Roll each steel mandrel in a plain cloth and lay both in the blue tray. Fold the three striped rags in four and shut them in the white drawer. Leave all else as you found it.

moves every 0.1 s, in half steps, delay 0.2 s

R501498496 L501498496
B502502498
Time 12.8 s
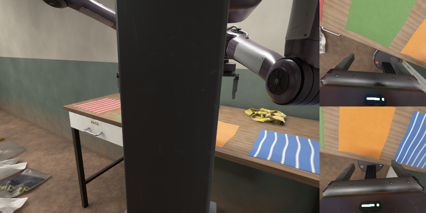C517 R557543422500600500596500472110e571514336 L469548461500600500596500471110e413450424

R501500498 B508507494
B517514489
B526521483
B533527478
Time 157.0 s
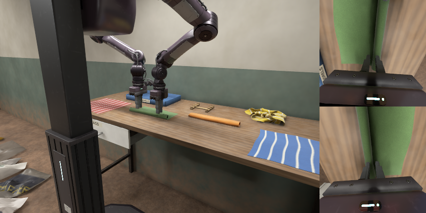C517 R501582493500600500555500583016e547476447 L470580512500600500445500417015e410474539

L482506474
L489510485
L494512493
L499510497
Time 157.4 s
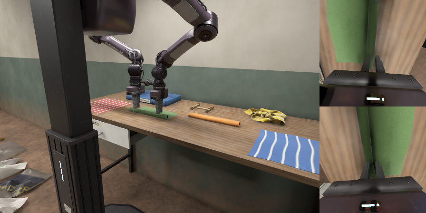C517 R501582493500600500555500583016e547476447 L467580507500600500445500417015e408476538

L501506498
hold
R499506497
R499498497
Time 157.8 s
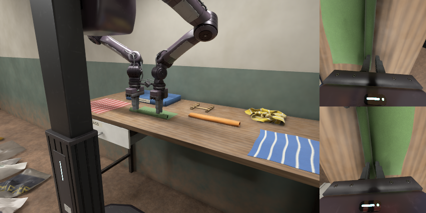C517 R501582493500600500555500583016e547476447 L467582507500600500445500417015e409476538

R498490495
R491486486
R484488476
R481498471
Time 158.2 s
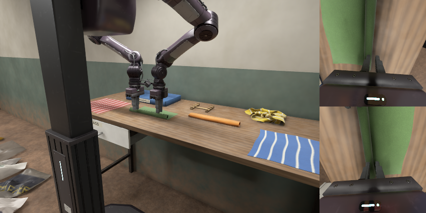C517 R500580491500600500555500583016e548475446 L467582507500600500445500417015e409476538

R483506472
R490512483
R496512494
R498510499
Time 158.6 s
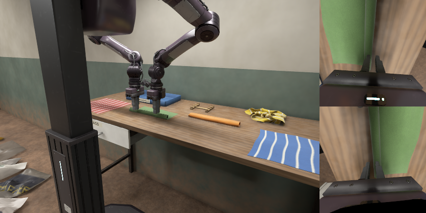C517 R497581486500600500555500583016e548477444 L467582507500600500445500417015e409476538

R500506500
R499506497
hold
hold
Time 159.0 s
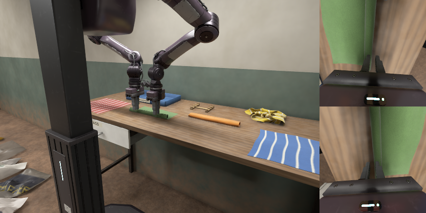C517 R497582487501600501555499583016e547477444 L467582507500600500445500417015e409476538

hold
R502506501 L501504503
R506504507 L505502509
R508502512 L508502512
R510502513 L509502514
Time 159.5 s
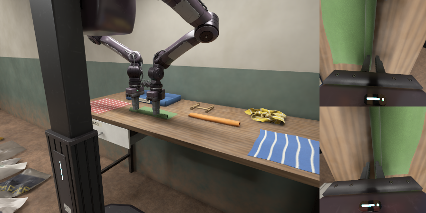C517 R497582487501600501555499583016e547477444 L467582508500600500445500417015e409476538

R508502512 L508502512
R508502512 L508502512
R509502510 L508502512
R508502512 L508502512
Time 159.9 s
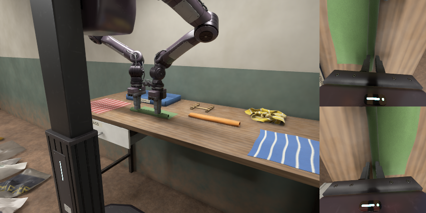C517 R499582490501600500555499583016e547477445 L469582511500600500445500417015e410476538

R510504513 L507502514
R510502513 L507500514
R509500510 L508500512
R508500512 L508502512
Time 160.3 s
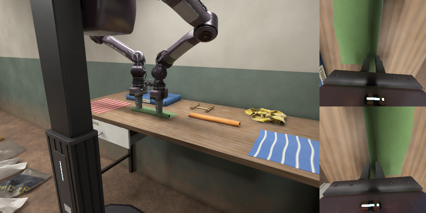C517 R501582493500600500555500583016e547476446 L471582514500600500445500417015e411475538

R508500512500500500497 L508502512
R508502512500500500509 L508502512
R510504513 L508504512
R510504513 L509504514
